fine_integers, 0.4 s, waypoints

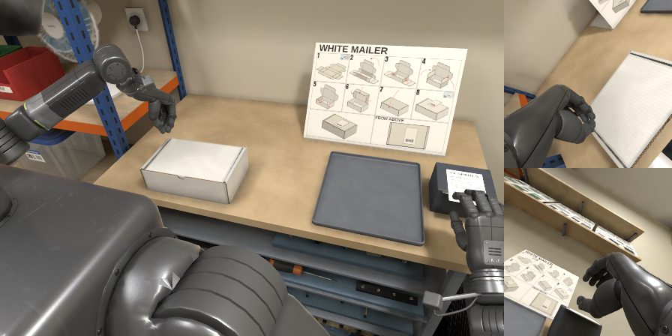R 466 -511 969, 95 22 -22, 23 1 97, 28, tips 15 25 124, 21 68 125, 4 68 125, -13 69 121, -27 70 109. L 542 206 1004, -13 4 -99, -94 31 14, 0, tips 16 -41 122, 21 -54 124, 4 -57 125, -12 -57 122, -27 -60 109. Base. Camera -103 -316 1470, 72 31 -62, 34 -94 -7
46638,-51062,96927,12760,15402,12654,2785,1525,2538,12427,2096,6826,12487,376,6820,12518,-1267,6895,12149,-2738,7032,10929,54162,20650,100432,17898,-24797,-1712,0,1551,-4139,12226,2084,-5409,12418,433,-5744,12458,-1222,-5726,12152,-2722,-5972,10888,0,0,0

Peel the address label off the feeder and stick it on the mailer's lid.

49330,-55524,93230,12256,14430,12518,2746,1532,2486,12430,2094,6847,12552,379,6791,12523,-1271,6932,12153,-2733,7058,10927,54310,20663,100398,17926,-24778,-1717,0,1596,-4418,12112,2094,-5279,12354,433,-5606,12403,-1224,-5780,12154,-2729,-5980,10890,4,12,1
